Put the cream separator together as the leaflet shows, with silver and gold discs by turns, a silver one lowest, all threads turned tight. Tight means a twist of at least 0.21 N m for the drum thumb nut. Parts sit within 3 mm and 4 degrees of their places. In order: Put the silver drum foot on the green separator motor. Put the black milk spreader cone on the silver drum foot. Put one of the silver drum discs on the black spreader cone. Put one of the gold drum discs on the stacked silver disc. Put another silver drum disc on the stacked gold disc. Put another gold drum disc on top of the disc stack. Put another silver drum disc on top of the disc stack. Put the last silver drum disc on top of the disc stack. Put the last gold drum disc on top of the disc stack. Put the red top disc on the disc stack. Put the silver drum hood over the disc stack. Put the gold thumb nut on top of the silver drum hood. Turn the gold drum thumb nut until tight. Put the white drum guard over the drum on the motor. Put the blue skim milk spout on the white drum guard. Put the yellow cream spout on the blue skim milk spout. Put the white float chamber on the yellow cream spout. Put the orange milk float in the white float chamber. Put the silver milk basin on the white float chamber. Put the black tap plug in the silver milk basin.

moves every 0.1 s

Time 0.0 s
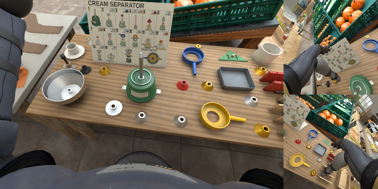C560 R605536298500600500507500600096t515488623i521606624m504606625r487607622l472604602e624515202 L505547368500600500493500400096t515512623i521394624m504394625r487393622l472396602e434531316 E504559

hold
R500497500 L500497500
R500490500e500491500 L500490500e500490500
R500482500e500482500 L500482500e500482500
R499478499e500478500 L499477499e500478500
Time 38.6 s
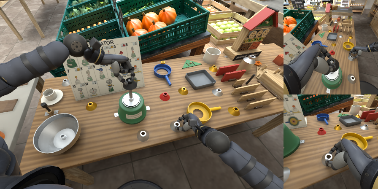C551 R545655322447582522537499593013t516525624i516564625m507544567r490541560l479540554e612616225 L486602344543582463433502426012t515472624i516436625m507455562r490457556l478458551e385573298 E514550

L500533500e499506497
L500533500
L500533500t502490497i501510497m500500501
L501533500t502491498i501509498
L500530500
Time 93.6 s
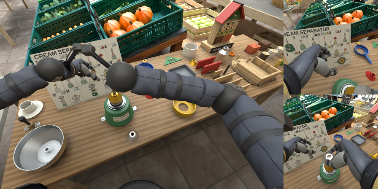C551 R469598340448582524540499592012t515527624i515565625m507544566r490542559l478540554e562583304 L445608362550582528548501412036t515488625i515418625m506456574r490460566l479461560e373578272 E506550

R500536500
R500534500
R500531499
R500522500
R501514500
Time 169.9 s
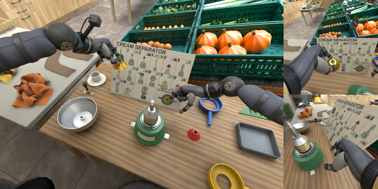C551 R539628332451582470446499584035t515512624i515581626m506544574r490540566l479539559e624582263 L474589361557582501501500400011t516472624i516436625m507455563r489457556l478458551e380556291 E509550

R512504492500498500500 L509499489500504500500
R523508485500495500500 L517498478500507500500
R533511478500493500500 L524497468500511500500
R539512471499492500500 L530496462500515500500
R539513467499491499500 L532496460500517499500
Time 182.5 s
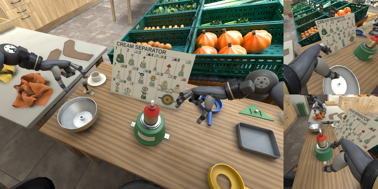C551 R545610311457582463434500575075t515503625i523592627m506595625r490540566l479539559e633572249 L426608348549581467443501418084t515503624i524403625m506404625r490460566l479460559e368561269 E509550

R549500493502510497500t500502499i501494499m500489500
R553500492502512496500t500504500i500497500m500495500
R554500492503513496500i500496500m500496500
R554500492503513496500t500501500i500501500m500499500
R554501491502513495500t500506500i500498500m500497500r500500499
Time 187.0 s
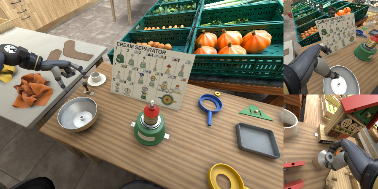C551 R720633278500600501579500562036t515520625i524572626m506571625r490540566l479539559e638563220 L426608348548581468443501418084t515503624i524403625m506404625r490460566l479460559e368561269 E509550

Rt500504500i500494500m500495500
Rt500499500i500494500m500495500
Ri500494500m500495500
Rm500499500
Rt500512498i499495498m500497498r500500499
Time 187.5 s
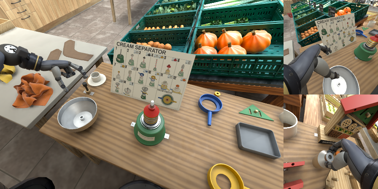C551 R720633278500600501579500562031t515519625i524564626m506565625r490540566l479539559e638563220 L426609348548581468443501418084t515503624i524403625m506404625r490460566l479460559e368561269 E509550

Rt501522495i499492497m500493497r500500497l501500498
Ri499492497
Ri499491497m500491497r500500497l501500497
Rr500500497
Rr500500497l501500497
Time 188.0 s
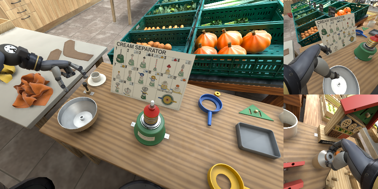C551 R720633278500600501579499562027t515522624i524564625m507566625r490540562l479539556e638563220 L426609348549581468443501418084t515503624i524403625m506404625r490460566l479460559e368561269 E509550

Rr500500497
R500499500
R500494500r500500497l500500498
R499486500500499500500
R495472501500495500500t502520495i498490497m499490496r499501498l500501498
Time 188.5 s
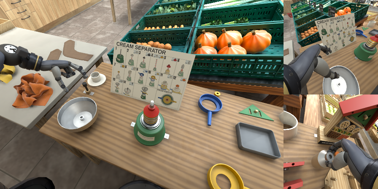C551 R719630278500600500578500563027t515522624i524564625m507565625r491540558l479539553e638561218 L426608348548581467443501418084t515503624i524403625m506404625r490460566l479460559e367561269 E509550

R488460503500492500500t502518496m499491497
R479454506500490500500t503521495m499490496r499501499l500501499 L499500500
R469457508500488500500t503524493i498488496m499489495r500501499l500501499
R460463510500486501500t503526493i498487496m500488495e495482473
R455469511500485501500m500488495r500501499l500501499e493484474
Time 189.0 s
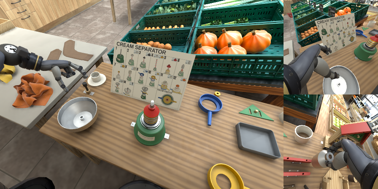C551 R704608282500600500563500578026t516523624i524564625m506565625r490541557l479541551e637550206 L426608348548581467443501418084t515503624i524403625m506404625r490460566l479460559e368561270 E509550

R452474512500485501500r500501499
R450479513500485500500r500502499l500501500
R448482514500484501500
R447484513500484501500
R447486513500483501500
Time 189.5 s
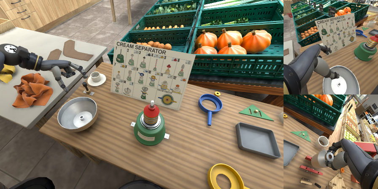C551 R677598289500600500538500593026t516523624i524564625m506565625r490543556l478542551e633543196 L426608348548581467443501418084t515503624i524403625m506404625r490460566l479460559e368561269 E509550

R447488513501483501500
R447489513501482501500
R446490513500482501500
R446490513500482501500
R446491512500482501500
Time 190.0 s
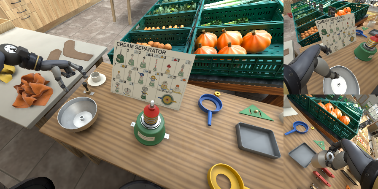C551 R648592296500600500506500600026t516523624i524564625m506565625r490543556l478542551e632542194 L426608348548581467443501418084t515503624i524403625m506404625r490460566l479460559e368561269 E509550

R446491512500482501500
R446492512500482500500
R446491512500482500500
R447491511500482501500
R447491510500482501500
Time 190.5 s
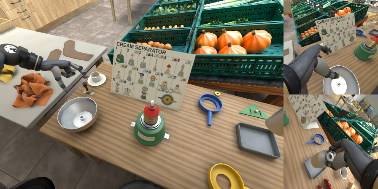C551 R619588302500600500472500596026t516523624i524564625m506565625r490543556l478542551e634545199 L426608348548581468443501418084t515503624i524403625m506404625r490460566l479460559e368561269 E509550

R446491510500482501500
R446491510500482501500
R446490510500482500500
R446489509500482500500
R446489509500482501500
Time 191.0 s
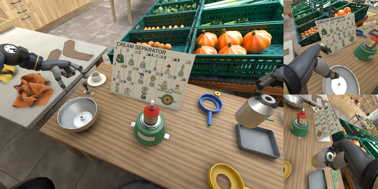C551 R590583307500600500442500581026t516523624i524564625m506565625r490543556l478542551e638556217 L426608348548581468443501418084t515503624i524403625m506404625r490460566l479460559e368561269 E509550

R447489508500482501500
R447489508500483500500e494518557
R446488508500484500500e489512559
R446488508500484500500e484509560
R446488507500484501500e479506559
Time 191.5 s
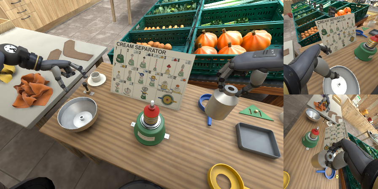C551 R561577311500600500419500559026t516523624i524564625m506565625r490543556l478542551e634565248 L426608348548581468443501418084t515503624i524403625m506404625r490460566l479460559e368561269 E509550

R446488506500484501500e476503556
R446488506500485500500e472499554
R446488507500486500500e469496551
R446488506500486501500
R446488505500486501500
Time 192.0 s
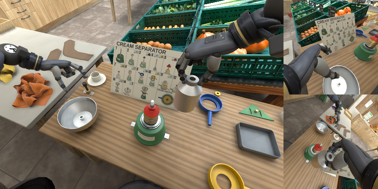C551 R532570314500600499406500535026t516523624i524564625m506565625r490543556l478542551e618564277 L426608348548581467443501418084t515503624i524403625m506404625r490460566l479460559e368561269 E509550

R447488505500487500500
R448490505500489500500
R455494504501493501500
R466499503501497501500
R482503501
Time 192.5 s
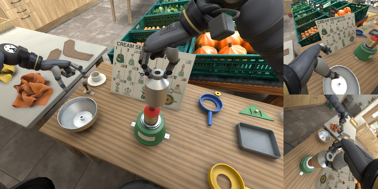C551 R509567316500600499402500521026t516523624i524564625m506565625r490543556l478542551e599560293 L427608348549581467443501418084t515503624i524403625m506404625r490460566l479460559e368561269 E509550

R495504500
hold
hold
hold
hold
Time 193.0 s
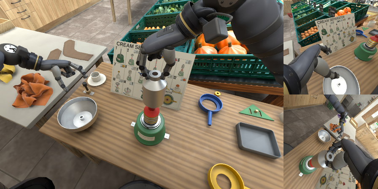C551 R508568317499600500402500521026t516523624i524564625m506565625r490543556l478542551e597561294 L426608348548581468443501418084t515503624i524403625m506404625r490460566l479460559e368561269 E509550

R500501499501499500500
R501504499503499501500
R502511499503500501500
R501518499503501501500
R500523499
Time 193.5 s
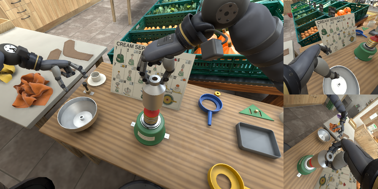C551 R508575316498600504402497521026t516523624i524564625m506565625r490543556l478542551e599564293 L426608348548581467443501418084t515503624i524403625m506404625r490460566l479460559e368561269 E509550

R500526499
R500528500
R500528500
R501527500
R501527499
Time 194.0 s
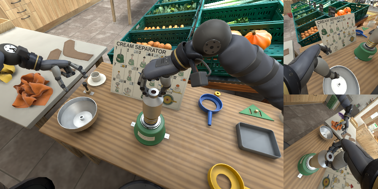C551 R509590316498600504402497521026t516523624i524564625m506565625r490543556l478542551e602573289 L426608348548581467443501418084t515503624i524403625m506404625r490460566l479460559e368561269 E509550

R500528499
R500527500e504512493
R500525500
R500522500
R500516499
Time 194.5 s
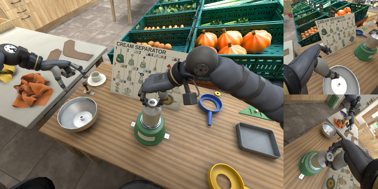C551 R508604316498600504402497521026t516523624i524564625m506565625r490543556l478542551e604581286 L426608348548581468443501418084t515503624i524403625m506404625r490460566l479460559e368561269 E509550

R500509500
R500504499
Rt501525492
hold
hold
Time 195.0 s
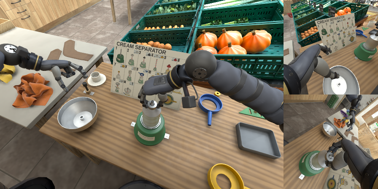C551 R508605316498600504402497521026t515523624i524564625m506565625r490543556l478542551e604582285 L426608348548581468443501418084t515503624i524403625m506404625r490460566l479460559e368561269 E509550

Rt501513497i499494498m500493497
R500499500t501500500i500501500m500499500
Rt501499500i500502500m500502500
R500498500t500498500i500503500m500503500
R500494500t500497500i500503500m500504500
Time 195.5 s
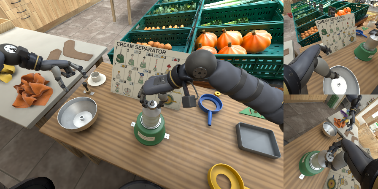C551 R508605316498600504402497521032t516520624i524567625m506568625r490543556l478542551e604582285 L426608348548581467443501418084t515503624i524403625m506404625r490460566l479460559e368561269 E509550

R501488500t500493500i500509500m500508500r500499502l500499501
R505479501500502500500t500489500i500515500m500514500r500497503l501497503
R511473504500505500500t500493500r500498506l500499504
R524476511500508500500i499507500r500499504l500499503
R536484517499511500500
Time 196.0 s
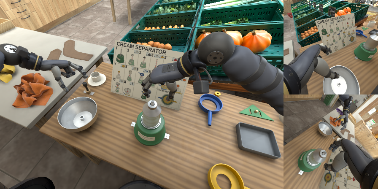C551 R516594320498600505405497530056t515511624i524582626m506582625r490541561l478540555e607577285 L427608348549581468443501418084t515503624i524403625m506404625r490460566l479460559e368561269 E509550

R544493522499513500500r500500502l500500503
R546501524499514500500
R546508525499515499500r500500502l500501503
R545511525500515499500r500500502l501500502
R545514525500515500500r500500502
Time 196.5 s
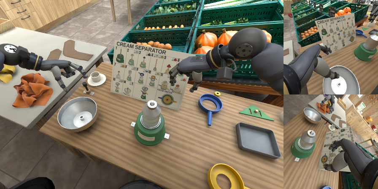C551 R540596333500600503416498554056t515511624i524583626m506582625r490540564l478540559e618576274 L426608348549581468443501418084t515503624i524403625m506404625r490460566l479460559e368561269 E509550

R545515525500516500500r500500502
R544517524499517500500l500499501e512500483
R543518524499517500500e510498486
R543519524500517499500
R542520524500517499500
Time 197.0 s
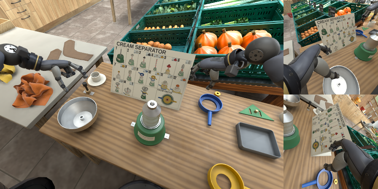C551 R564606346501600502437499578056t515511624i524583626m506582625r490540566l478539560e624576265 L426608348549581468443501418084t515503624i524403625m506404625r490460566l479460559e368561269 E509550

R541521524500516500500
R542521524500516500500
R542522523499516500500
R541523523500516500500
R540525523500515500500
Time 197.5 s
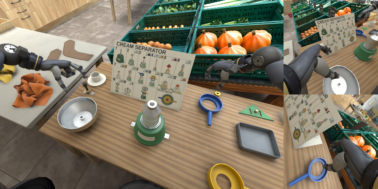C551 R586618359500600500463500593056t515511624i524583626m506582625r490540566l478539560e624579263 L426608348548581468443501418084t515503624i524403625m506404625r490460566l479460559e368561269 E509550

R539526523500514500500
R539526523500514500500
R538528522500513500500
R536531521500510500500
R533533520500506499500
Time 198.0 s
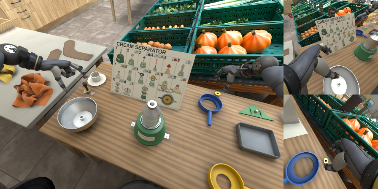C551 R607633371499600499484501599056t515511624i524583626m506582625r490540566l478539560e620583268 L426608348548581468443501418084t515503624i524403625m506404625r490460566l479460559e368561269 E509550

R526533517501503499500
R518531512
R509524506
R503516502
R500507500
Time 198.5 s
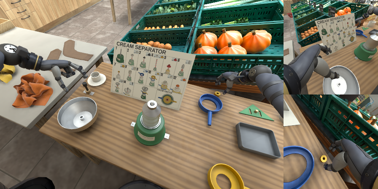C551 R614647375500600500486500599056t515511624i524583626m506582625r490540566l478539560e613588273 L426608348548581468443501418084t515503624i524403625m506404625r490460566l479460559e368561269 E509550

R499502500
hold
hold
R499504500t500504500i500496500m500496500
R499510500t500505500i500495500m500495500
R499518500i500495500m500495500
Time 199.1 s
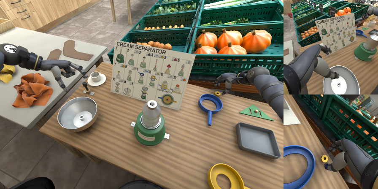C551 R613649375500600500485500599050t516514624i524579626m506579625r490540566l478539560e612589273 L426608348548581468443501418084t515503624i524403625m506404625r490460566l479460559e368561270 E509550

R500523500t499504500i500495500m500495500
R500521499t499504500i500495500m500495500
R500514499t500504500i500494500m500495500
R500506500t500504500i500494500m500495500
Rt500504500i500494500m500495500
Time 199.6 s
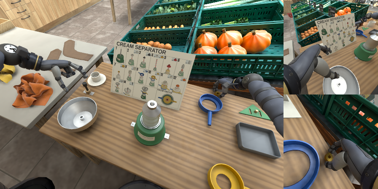C551 R613657375500600500486500599037t515519624i523571626m506572625r490540566l478539560e609593275 L426608348548581468443501418084t515503624i524403625m506404625r490460566l479460559e368561269 E509550

Rt500504500i500494500m500495500
Rt500505500i500494500m500495500
Rt500505500i500494500m500495500
Rt500501500i500499500m500495500
Rt500505499i500497499m500499499
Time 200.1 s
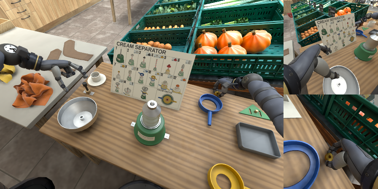C551 R613657375500600500486500599027t515523625i524565626m506565626r490540566l478539560e609593275 L426608348548581468443501418084t515503624i524403625m506404625r490460566l479460559e368561269 E509550

Rt501514497i499493498m500496498r500500498l500501498
Rt502522494i499490497m500493497r500500497l501500497
Rt502523493i498489496m499491496l501501497
Ri498488496m499489496r500500497l501501497
Rr500500497
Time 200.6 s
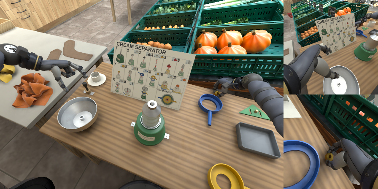C551 R613657375500600500486500599024t515526624i524564625m506565625r490540563l479540556e609593275 L426608348548581468443501418084t515503624i524403625m506404625r490460566l479460559e368561269 E509550

Rt502518495i498489497m500491497l500500498
Rt502515496i499491497m500492497r500500497l500500498
R500499500l500500498e502496501
R500494500r499501497l500501498
R499487499500498500500i498492498l500501498
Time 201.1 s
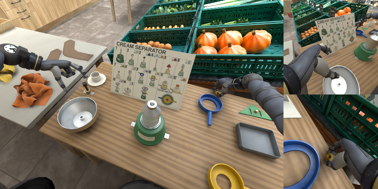C551 R613657375500600500486500599024t515525624i524563625m506565625r490541558l479541553e610591274 L426608348548581468443501418084t515503624i524403625m506404625r490460566l479460559e368561269 E509550

R494476495500495500500
R488467490500492500500r500501499l500501498
R478464483500489500500t501517496i498490497
R470466478500487500500t501519495i498489497m500491497r500501499
R465470474499485500500t502521494i498488496m500490496r500501499
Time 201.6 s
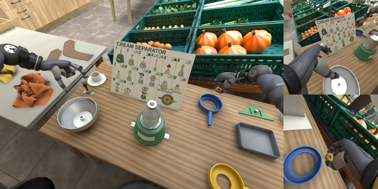C551 R604641368501600500470500595024t515525624i523564626m506565625r490542556l478542551e618587267 L426608348548581467443501418084t515503624i524403625m506404625r490460566l479460559e368561269 E509550

R463472474499484501500t502522494r500501499
R461475474499484501500
R460476473500483501500
R459477473500483501500e507492493
R459478474499482500500e505491497
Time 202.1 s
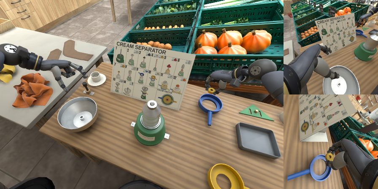C551 R583627354500600500443500582024t515525624i523563625m506565625r490543556l478542550e624584260 L426608348548581467443501418084t515503624i524403625m506404625r490460566l479460559e368561269 E509550

R459478475499482500500
R458478475499482501500
R458477476500482501500
R459477477500482500500
R459477478499482500500
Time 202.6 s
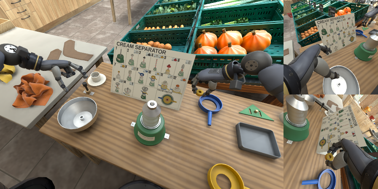C551 R561615341501600500419500558024t515525624i523563625m506565625r490543556l478542550e624581263 L426608348548581467443501418084t515503624i524403625m506404625r490460566l479460559e368561270 E509550

R458477479499482501500
R457476479500482501500
R458475480500482500500
R458475480500483500500
R457475480499484501500
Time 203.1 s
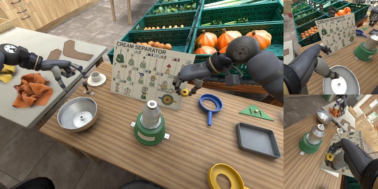C551 R539603329501600500404501529024t515525624i523563625m506565625r490543556l478542550e617579274 L426608348548581468443501418084t515503624i524403625m506404625r490460566l479460559e368561269 E509550

R457475481499484501500e479490527
R457476482500485500500
R457477482500486500500
R457478482500487500500
R464485485500490500500
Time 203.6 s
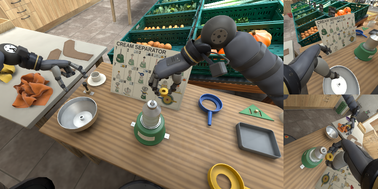C551 R516590319501600500400501501024t515525624i523563625m506565625r490543556l478542550e603574288 L426608348548581467443501418084t515503624i524403625m506404625r490460566l479460559e368561269 E509550

R473492490500493501500
R486499495500496501500
R496503498
hold
R501501500
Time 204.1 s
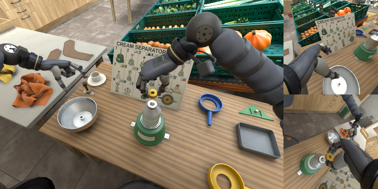C551 R508589316500600500400500494024t515525624i523563625m506565625r490543556l478542550e597573292 L426608348548581468443501418084t515503624i524403625m506404625r490460566l479460559e368561269 E509550

hold
R500500500
hold
hold
R501501499
R500504499
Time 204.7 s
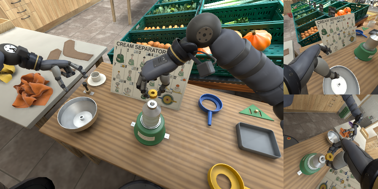C551 R508589316500600500400500495024t515525624i523563625m506565625r490543556l478542550e598574292 L426608348548581467443501418084t515503624i524403625m506404625r490460566l479460559e368561269 E509550

R500507499
R501510499499500499500
R501514499
R501515499500500500500
R501514500
